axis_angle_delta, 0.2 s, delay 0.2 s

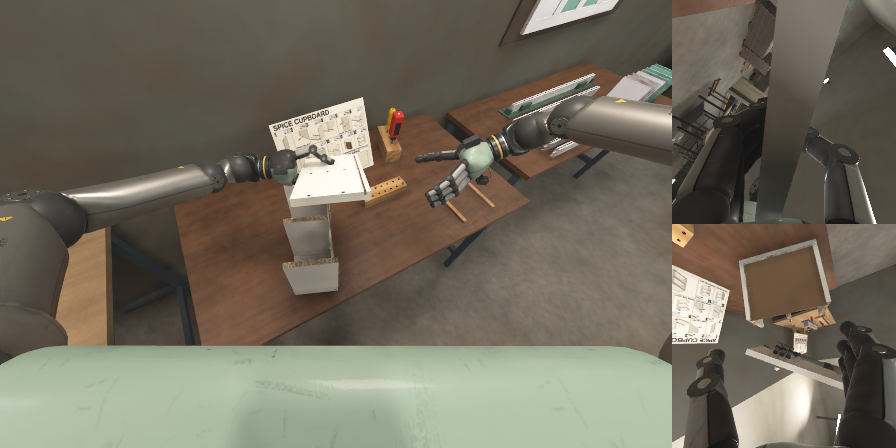R 567 -236 385, -6 83 -56, -99 -1 11, 126, tips 0 -80 143, 23 70 147, 0 70 147, -23 75 146. L 591 18 398, 1 -100 0, 56 0 83, 9, tips 0 14 143, 23 -11 146, 0 -12 147, -23 -15 147. Base. Head 0 57. Camera 126 -1 855, 54 0 -84, 0 -100 0

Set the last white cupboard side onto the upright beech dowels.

right position: 0.4 -2.1 -0.9; rotation: 0.60 -0.67 0.45 9.3; gripper: 11.7; thumb: 0.0 0.8 0.2; index: 0.0 -0.8 0.0; middle: 0.0 -0.7 0.0; ring: 0.0 -0.9 0.0
left position: -1.5 0.7 -0.1; rotation: -0.01 1.00 0.01 30.2; gripper: 0.0; thumb: 0.0 -3.3 -2.0; index: 0.0 2.5 -1.3; middle: 0.0 2.6 -1.4; ring: 0.0 2.6 -1.3
base: 0.0 0.0 0.0
